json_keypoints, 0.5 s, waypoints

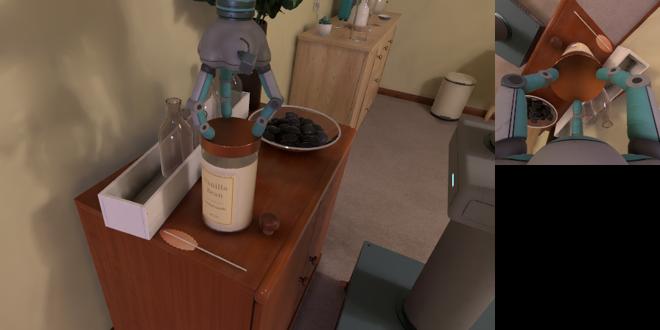R 557 321 243, 0 0 -100, 98 18 0, 81, tips 0 -50 179, 44 25 179, -44 25 179. Camera 291 798 522, 35 -75 -56, -88 -47 6
{"arm": {"points": [557.0, 320.7, 362.7, 507.2, 311.9, 242.7, 606.7, 329.7, 242.7], "thumb": [0.0, -50.4, 179.1], "index": [43.5, 25.0, 178.9], "middle": [-43.8, 25.2, 179.0]}}

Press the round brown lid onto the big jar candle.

{"arm": {"points": [556.8, 319.4, 346.5, 506.7, 310.5, 226.6, 606.8, 328.4, 226.5], "index": [43.9, 25.1, 179.0], "middle": [-43.8, 24.9, 179.0]}}
